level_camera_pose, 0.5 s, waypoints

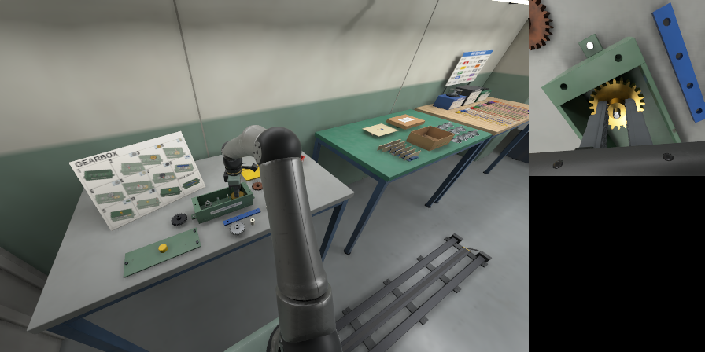R -126 588 619, 0 100 0, 7 0 -100, 18. Base. Camera 651, 0 62 78, 100 0 0
R468647405500600500507500400018 B500500500

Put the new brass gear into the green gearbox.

R468650405500600500507500400000
